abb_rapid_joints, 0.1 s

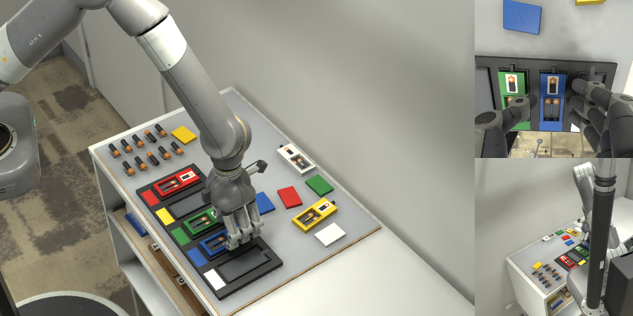R joints 3 44 -23 107 19 39 19, 548 -192 76, 1 0 -100, 29 -96 0, 53, tips 0 -39 176, 30 37 178, 0 37 178, -30 37 178. Torso joints 902. Base. Camera 299 -1163 1248, 19 70 -69, 96 -29 -2
MoveAbsJ [3.0,44.5,-22.9,107.2,19.0,39.3,18.6], vmax, fine, tool0;
g_MoveTo 52.6;
Set_thumb [0.0,-38.8,175.5];
Set_index [30.3,37.0,178.0];
Set_middle [0.0,37.1,178.2];
Set_ring [-30.3,37.0,178.2];
Set_torso [902.1];
Set_base [0.0,0.0,0.0];

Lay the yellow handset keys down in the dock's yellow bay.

MoveAbsJ [1.3,48.3,-23.7,97.1,15.2,47.2,20.2], vmax, fine, tool0;
g_MoveTo 52.9;
Set_thumb [0.0,-37.9,175.6];
Set_index [30.3,36.8,178.0];
Set_middle [0.0,37.0,178.2];
Set_ring [-30.3,36.8,178.2];
